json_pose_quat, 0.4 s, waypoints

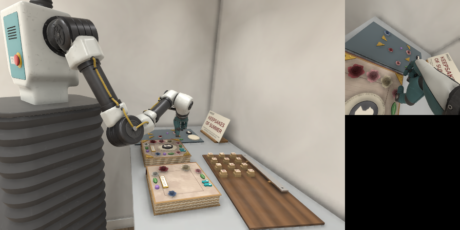R 459 -281 75, 0 1 -100, 79 61 0, 19, tips 17 24 107, 17 71 108, 6 44 75, -10 40 66, -21 39 59. Base. Camera -304 -778 398, 80 56 -23, 58 -81 5
{"arm": {"position": [0.459, -0.281, 0.075], "rotation": [0.003, -0.443, -0.897, -0.002], "gripper": 0.019, "thumb": [0.017, 0.024, 0.107], "index": [0.017, 0.071, 0.108], "middle": [0.006, 0.044, 0.075], "ring": [-0.010, 0.040, 0.066], "little": [-0.021, 0.039, 0.059]}, "base": [0.000, 0.000, 0.000]}

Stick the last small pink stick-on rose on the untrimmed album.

{"arm": {"position": [0.531, -0.212, 0.051], "rotation": [0.001, -0.515, -0.857, 0.000], "thumb": [0.017, 0.023, 0.107], "index": [0.017, 0.071, 0.107], "ring": [-0.010, 0.040, 0.067]}}
